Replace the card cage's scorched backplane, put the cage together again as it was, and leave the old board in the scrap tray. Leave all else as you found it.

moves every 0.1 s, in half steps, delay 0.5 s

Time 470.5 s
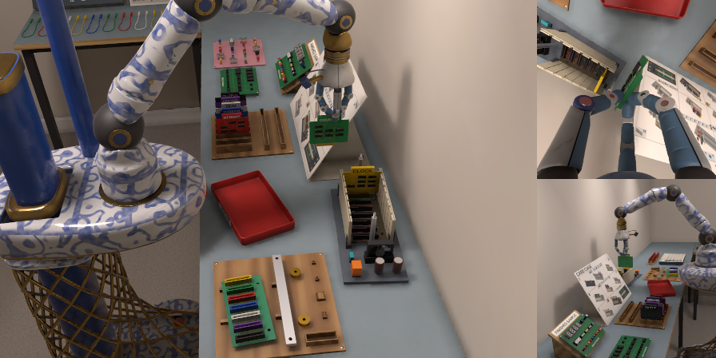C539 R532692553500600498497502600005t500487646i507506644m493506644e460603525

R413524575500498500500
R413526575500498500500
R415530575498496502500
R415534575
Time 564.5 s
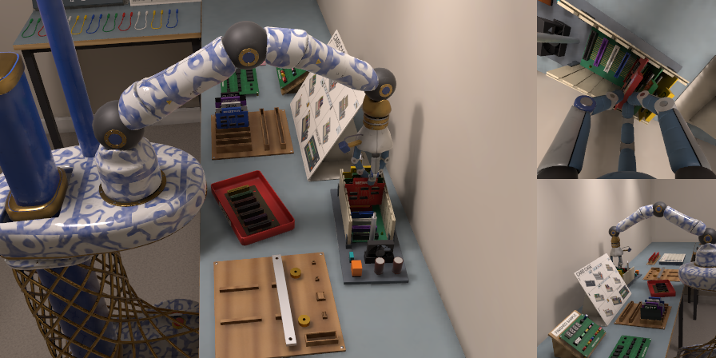C539 R559724524499600491500509600005t500487647i506506645m493506644e486629516

Rt500497500i507502502m493502503
Rt500497500i508502502m492502503
Ri507502502m493502502
Ri505501501m495501501
Ri504501501m499500500
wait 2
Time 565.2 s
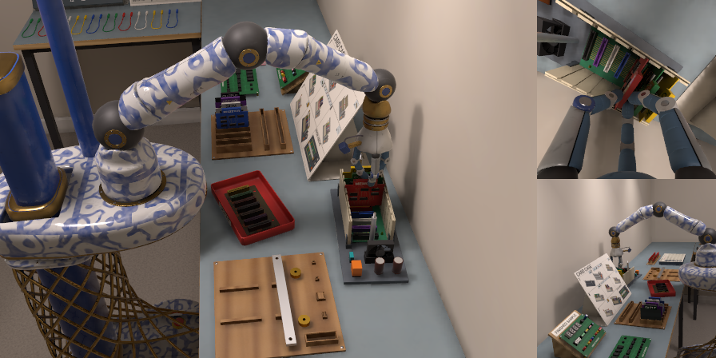C539 R559724524499600491500509600011t500484647i510507646m490507646e486629516

Rt500499499i501502500
R500488500i502503500m500501499
R500470500t500499500
R489452509i500501500
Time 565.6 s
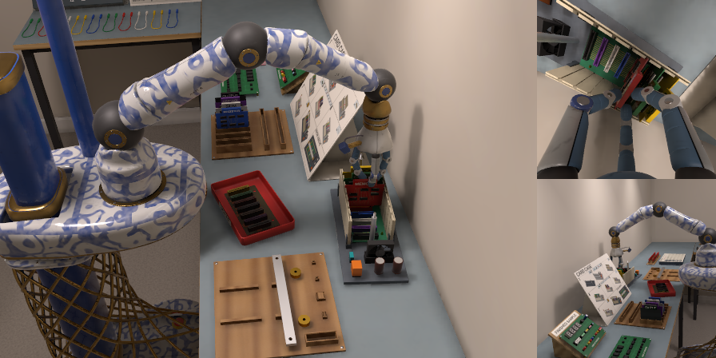C539 R559723524499600491500509600019t500484647i516508647m485508647e486629516

R476446524i498499500
R456450548502498500500
R438460569
R427472580502498500500
R422482583502498500500
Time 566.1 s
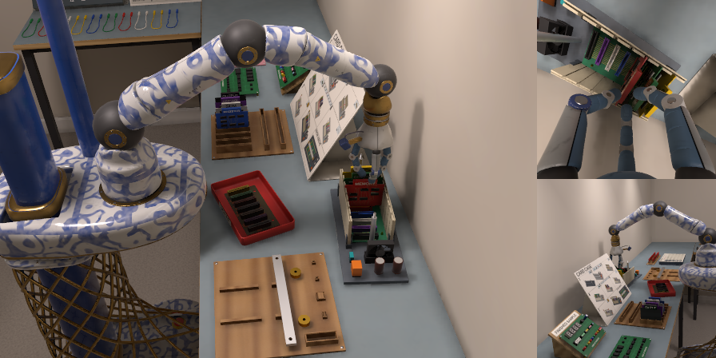C539 R558718524499600491500509600021t500482647i518510647m485509646e485626516

R420490585
R420494587502498502500
R420498587504496502500
R420502585
